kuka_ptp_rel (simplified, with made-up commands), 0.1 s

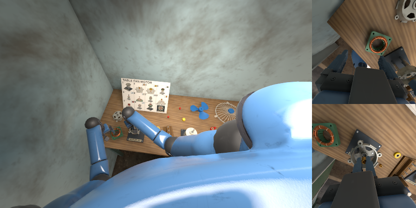R joints -32 13 83 0 -97 18, 447 20 938, -1 0 -100, 25 -97 0, 15. L joints 2 4 92 0 -96 12, 461 228 924, 0 0 -100, 24 -97 0, 94. Torso joints 845. Base. Camera 95 -24 1757, 50 -19 -84, -35 -94 0

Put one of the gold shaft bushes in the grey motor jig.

R: PTP_REL {A1 0.00, A2 0.04, A3 -0.52, A4 0.00, A5 0.48, A6 0.00}
R: GRIP(0.3)
